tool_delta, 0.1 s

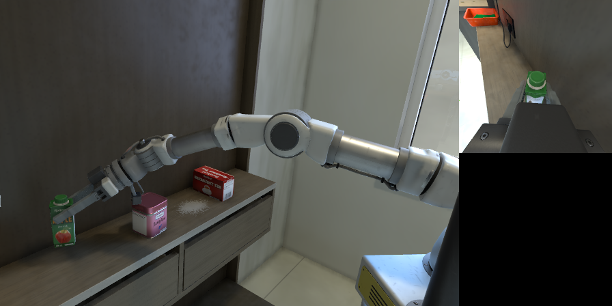R -358 416 691, -79 53 -32, -38 0 93, 37. Camera 543, 2 33 94, 100 -7 0

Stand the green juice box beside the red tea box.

R516523450494500504495
